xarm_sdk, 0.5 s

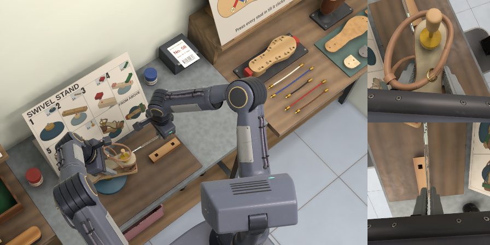R 517 -192 931, 1 0 -100, 100 -2 1, 5. L 527 10 927, -22 -45 -86, -90 44 0, 50. Base. Camera -161 325 2590, 35 -32 -88, -62 -78 4
right.set_servo_cartesian([517.3, -192.5, 930.6, 179.3, 0.2, 88.6])
right.set_gripper_position(37)
left.set_servo_cartesian([526.8, 10.1, 926.9, -179.9, -30.2, -116.0])
left.set_gripper_position(387)
base.move(0.0, 0.0, 0.0)

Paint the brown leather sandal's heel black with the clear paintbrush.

right.set_servo_cartesian([507.8, -196.2, 932.7, 180.1, 0.3, 82.7])
right.set_gripper_position(0)
left.set_servo_cartesian([527.8, 10.0, 925.6, -180.1, -30.2, -115.2])
left.set_gripper_position(251)
base.move(0.1, -0.1, 0.0)
